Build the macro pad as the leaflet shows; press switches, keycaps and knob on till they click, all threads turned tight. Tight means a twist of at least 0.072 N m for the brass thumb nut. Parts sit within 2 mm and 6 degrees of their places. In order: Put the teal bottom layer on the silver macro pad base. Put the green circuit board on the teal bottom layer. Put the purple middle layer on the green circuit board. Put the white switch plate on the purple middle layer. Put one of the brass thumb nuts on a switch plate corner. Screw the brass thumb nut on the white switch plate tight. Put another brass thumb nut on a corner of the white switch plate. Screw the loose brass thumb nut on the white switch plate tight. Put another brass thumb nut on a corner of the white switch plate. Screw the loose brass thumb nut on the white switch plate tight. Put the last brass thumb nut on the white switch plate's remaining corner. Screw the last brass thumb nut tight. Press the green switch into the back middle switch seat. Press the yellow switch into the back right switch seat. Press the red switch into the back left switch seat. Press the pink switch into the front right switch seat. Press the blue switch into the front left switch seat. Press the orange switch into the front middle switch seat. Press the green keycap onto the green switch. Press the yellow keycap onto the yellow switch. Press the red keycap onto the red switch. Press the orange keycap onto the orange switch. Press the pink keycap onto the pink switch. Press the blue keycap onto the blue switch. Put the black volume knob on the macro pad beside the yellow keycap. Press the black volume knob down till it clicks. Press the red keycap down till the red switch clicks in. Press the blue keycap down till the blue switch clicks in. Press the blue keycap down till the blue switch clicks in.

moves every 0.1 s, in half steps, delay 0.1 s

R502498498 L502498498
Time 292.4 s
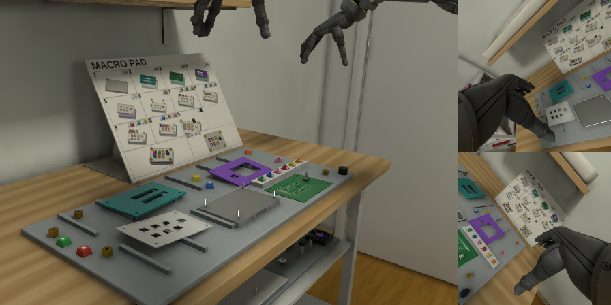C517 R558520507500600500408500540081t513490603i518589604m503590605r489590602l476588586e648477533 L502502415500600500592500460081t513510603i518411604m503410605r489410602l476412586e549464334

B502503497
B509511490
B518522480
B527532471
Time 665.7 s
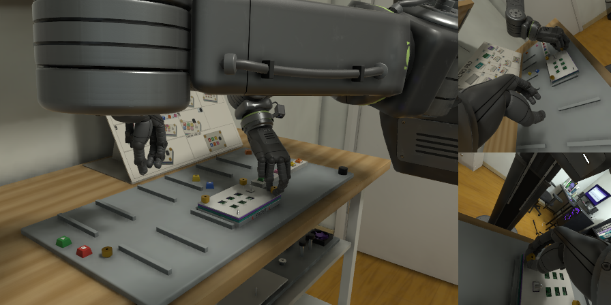C517 R524576443500600500544500410006t510530605i523546605m509551605r491535551l482534546e568510503 L469553408500600500469500405021t513478604i520443605m505444606r492466555l482467550e482501317

Rt506510497i496497498m498492498
Rm497492498
Rt505510497i496496498m497492498
Rt505511496i496495498m497492497
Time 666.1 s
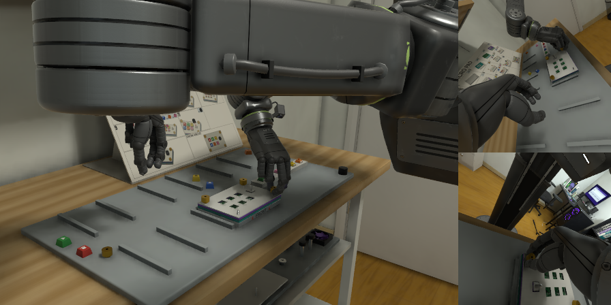C517 R524576443500600500544500410008t513529605i521549605m507550606r491535551l482534546e568510503 L469553408500600500469500405021t513478604i520443605m505444606r492466555l482467550e482501317

Rm498492498
Ri497494498
Rt500508498i499495498m499496499
Rt500501499i500500499m498499499
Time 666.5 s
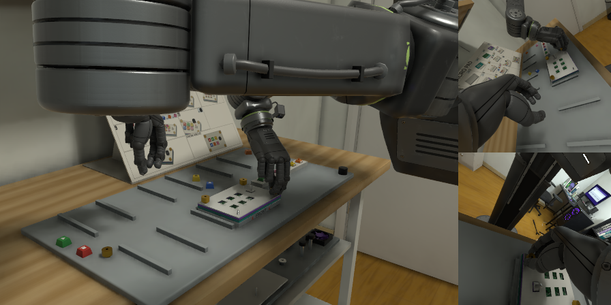C517 R524576443500600500544500410006t517530605i518551605m504546606r491535551l482534546e568510503 L469553408500600500469500405021t513478604i520443605m505444606r492466555l482467550e482501317

Rt501495500i501504500m496501500
Ri501504500m497502500
Rt500496500i502502500m498503500
Rt497497500i504500500m500504500
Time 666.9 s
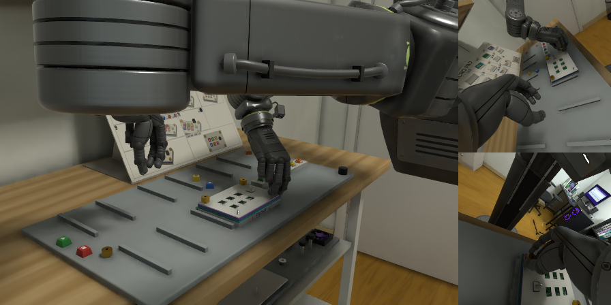C517 R524576443500600500544500410012t518526605i518555605m500547605r491535551l482534546e569510503 L469553408500600500469500405021t513478604i520443605m505444606r492466555l482467550e482501317

Rt496498500i504499500m502504500
Rt501500500i499500500m500499500
Rt499500500i498501500m501501500r500500501
Rt497499500m503505500r500500502l500500501
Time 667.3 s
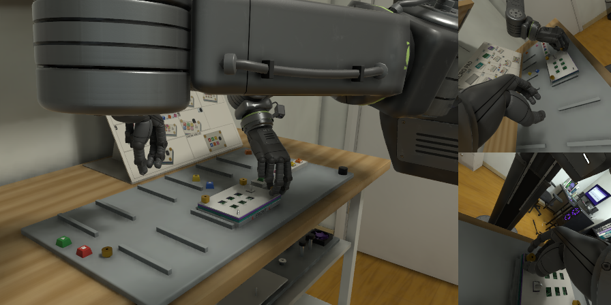C517 R524576443500600500544500410016t515524605i522555605m501551605r491535551l482534546e569510503 L469553408500600500469500405021t513478604i520443605m505444606r492466555l482467550e482501317

Ri500501500
Rr500500502l500500501
R504498499m502502500l500500501
Rl500500501e500496500
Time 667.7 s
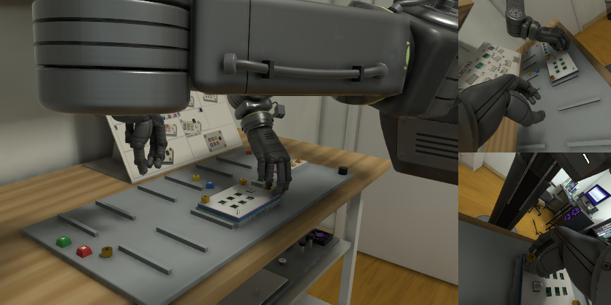C517 R524576443500600500544500410020t513523605i520556605m504555605r491535553l481534547e568510503 L469553408500600500469500405021t513478604i520443605m505444606r492466555l482467550e482501317

R504498499r500500501
hold
Rr500499501l501500501
hold
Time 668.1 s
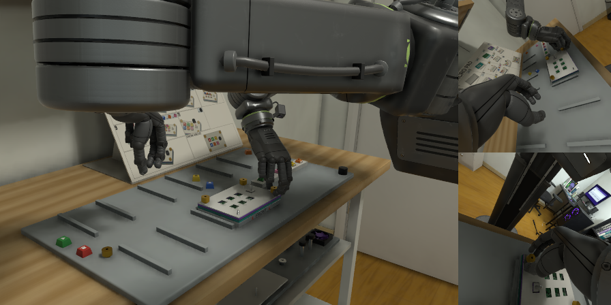C517 R524576443500600500544500410020t513523605i520556605m505556605r491534555l482534549e568509503 L469553408500600500469500405021t513478604i520443605m505444606r492466555l482467550e482501317

hold
Rt500506500i500496500m500496500l500499501
Rt500507500i500495500m500495500
Rt500507500i500495500m500495500
Rt500502499i500495500m500494500
Ri500495500m500494500
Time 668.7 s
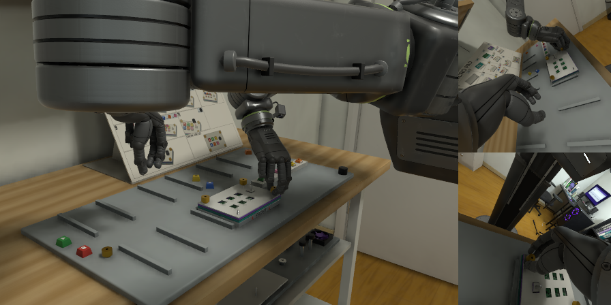C517 R524576443500600500544500410012t512527605i520552605m505552606r491534555l482533550e568509503 L469553408500600500469500405021t513478604i520443605m505444606r492466555l482467550e482501317

Rt500503499i500499500m500498500
Rt501509498i499498499m500498498
Rt501514496i499497498m500497497r500500497l501500498
Ri499496498
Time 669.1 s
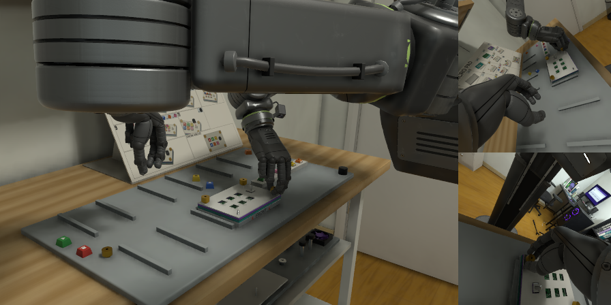C517 R524576442500600500544500410010t512527605i520550606m505549606r491534555l482533550e568509503 L469553408500600500469500405021t513478604i520443605m505444606r492466555l482467550e482501317

Rt502512497
Rt502511497r500500498l501500498
R504498499m499495498r500500498
hold
Rr500500498l500500498
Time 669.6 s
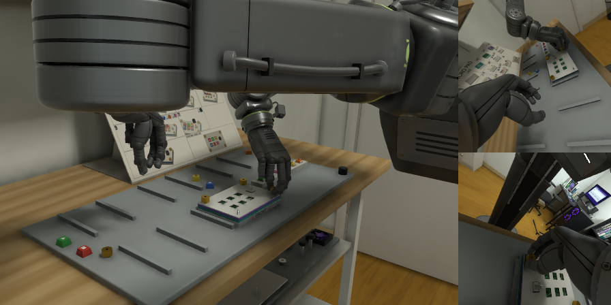C517 R524576443500600500544500410009t512529605i520550605m505550605r492534552l483533547e568509503 L469553408500600500469500405021t513478604i520443605m505444606r492466555l482467550e482501317

hold
hold
Rm500496499r500501498l500501498
hold
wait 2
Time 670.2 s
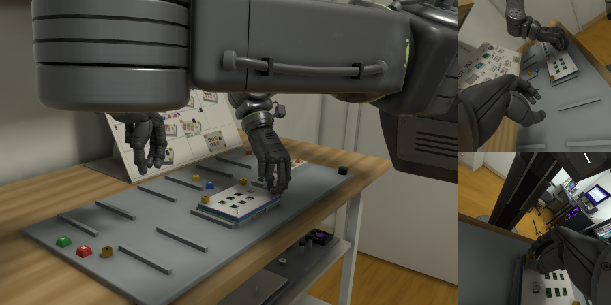C517 R524576443500600500544500410009t512529605i520550605m505549605r492534548l482534544e568509503 L469553408500600500469500405021t513478604i520443605m505444606r492466555l482467550e482501317

Rr500501499l500501499
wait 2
Rt501507498m500497499r500500501l500500501
Rt500498500i502502500m497502500r500499502l500499502
Rt499495500i503504500m497504500
Rt498497500i504502500m499505500r500499502l501499502
Rt495499500i505499500m502505500r500500502
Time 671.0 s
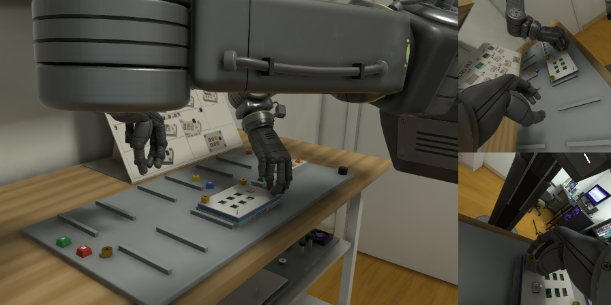C517 R525576442500600500544500410014t511525605i522553605m502552605r492534549l482534544e568509503 L469553408500600500469500405021t513478604i520443605m505444606r492466555l482467550e482501317

Rt494501500i504496500m505504500r500500502
Rt494502500m505503500l500500501
Rt498505500i500495500m504499500r500500501
Rt503509499i497494499m502494499r500500501l500500501
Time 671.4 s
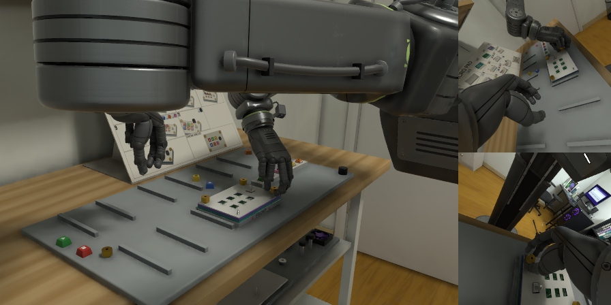C517 R524576442500600500544500410015t505526605i526549605m507556606r492534551l482534546e568509503 L469553408500600500469500405021t513478604i520443605m505444606r492466555l482467550e482501317

Rt506513498i494493498m500491498
Rt508510498m499491498r500500501
Ri497498499
Rt507509498i498498499
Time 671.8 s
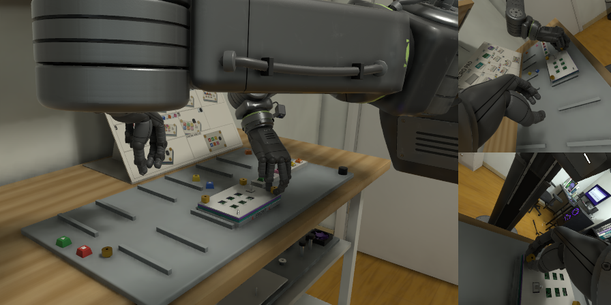C517 R524576443500600500544500410006t507529605i522546605m509551605r492534552l482534547e568509503 L469553408500600500469500405021t513478604i520443605m505444606r492466555l482467550e482501317

Rt507510497i497498499m498494498
Rt507510497m497494498l500500501
Ri497498498m497493498
Rt507511496i497497498m497493498
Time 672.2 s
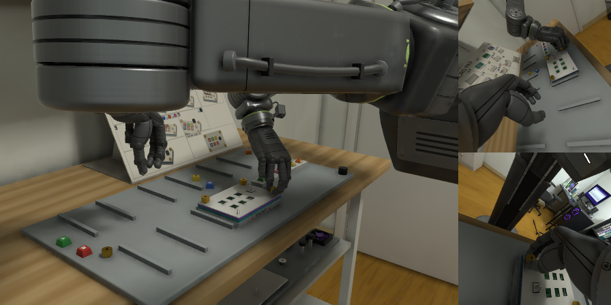C517 R524576443500600500544500410008t510528605i521548605m507550605r492534552l482534547e568509503 L469553408500600500469500405021t513478604i520443605m505444606r492466555l482467550e482501317

Ri496497498m498493498
Rr500500501
Rt503501499i499502500m498499500
Rt502498500i501504500m496501500
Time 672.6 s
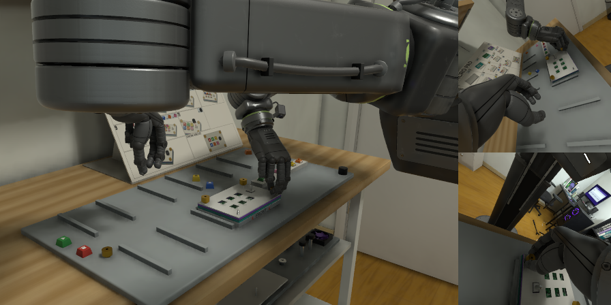C517 R524576442500600500544500410008t513528605i517550605m504547605r492534553l482534548e568509503 L469553408500600500469500405021t513478604i520443605m505444606r492466555l482467550e482501317

Rt502497500i502505500m496503500
Rt500497500i503503500m497504500
Rt495498500i505500500m501506500
Rt491500500i507496500m505506500
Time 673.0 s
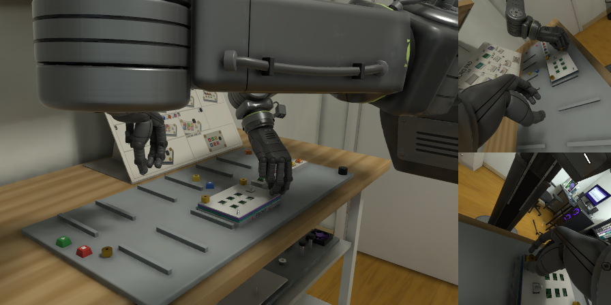C517 R525576442500600500544500410016t515524605i520555605m500550605r492534553l482534548e569509503 L469553408500600500469500405021t513478604i520443605m505444606r492466555l482467550e482501317

Rt490502500i506494500m508506500
Rt494505500i503494500m506502500
Rt500508499i499494499m504497499
Rt505512498i495493499m501492499
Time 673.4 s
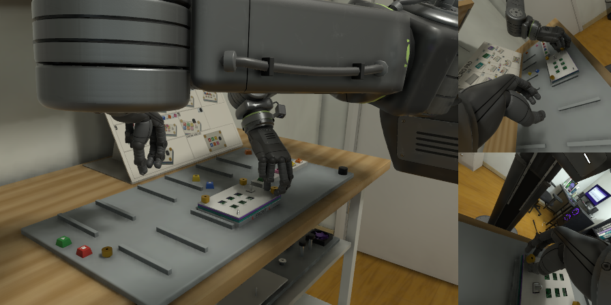C517 R524576442500600500544500410013t505527605i526549605m507556605r492534553l482534548e568509503 L469553408500600500469500405021t513478604i520443605m505444606r492466555l482467550e482501317

Rt506512498i494493499m500491499
Rt508509498i496497499m499493498
Rt507509498m499494498
Rt507510498i498498499m498494498
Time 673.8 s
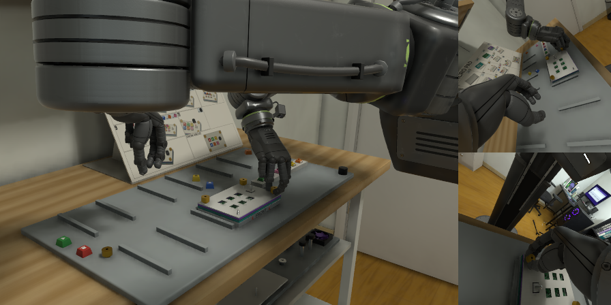C517 R524576443500600500544500410006t507529605i522546605m508550605r492534553l482534548e568509503 L469553408500600500469500405021t513478604i520443605m505444606r492466555l482467550e482501317

Rt507510497i497498499
Rt507510497m497494499
Rt507511496i496498498m497493498
Rt507511496
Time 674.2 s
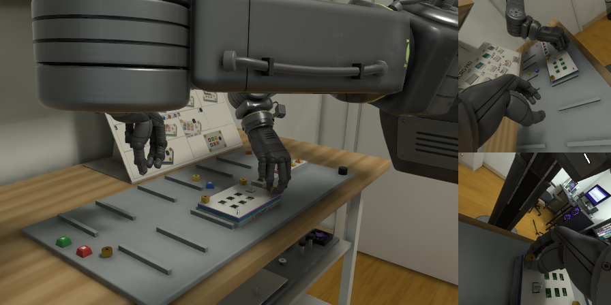C517 R524576443500600500544500410008t510528605i520548605m506549605r492534553l482534548e568509503 L469553408500600500469500405021t513478604i520443605m505444606r492466555l482467550e482501317

Ri497497498m498493498
hold
Rt502499500i500503500m497500500
Rt502496500i501505500m496503500
